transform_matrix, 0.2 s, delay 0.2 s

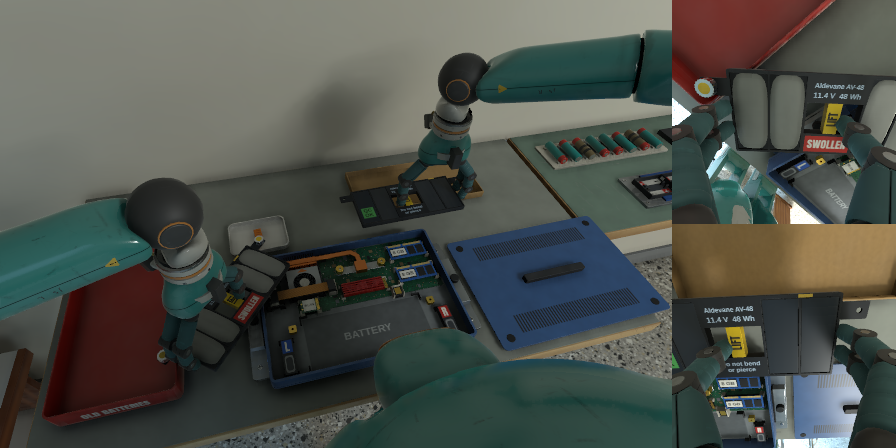R 517 -187 72, 1 -1 -100, 1 -100 1, 102, tips 0 -61 145, 12 58 146, -12 58 146. L 342 227 68, -1 1 -100, 76 -65 -2, 102, tips 0 61 146, 12 -57 147, -12 -57 146. Base. Camera 49 127 592, 63 -17 -76, -24 -97 2
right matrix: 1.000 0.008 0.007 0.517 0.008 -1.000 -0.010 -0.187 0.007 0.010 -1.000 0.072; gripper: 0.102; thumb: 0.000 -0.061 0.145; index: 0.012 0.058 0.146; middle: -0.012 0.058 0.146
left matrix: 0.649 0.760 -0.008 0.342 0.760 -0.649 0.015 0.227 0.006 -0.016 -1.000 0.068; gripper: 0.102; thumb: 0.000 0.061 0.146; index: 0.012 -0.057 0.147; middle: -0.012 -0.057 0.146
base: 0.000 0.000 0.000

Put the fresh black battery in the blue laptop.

right matrix: 1.000 0.008 -0.002 0.429 0.008 -1.000 0.007 -0.133 -0.002 -0.007 -1.000 0.074; gripper: 0.087; thumb: 0.000 -0.041 0.146; index: 0.012 0.042 0.147; middle: -0.012 0.042 0.147
left matrix: 0.391 0.920 0.001 0.355 0.920 -0.391 0.014 0.282 0.014 -0.005 -1.000 0.067; gripper: 0.087; thumb: 0.000 0.042 0.147; index: 0.012 -0.043 0.148; middle: -0.012 -0.043 0.147
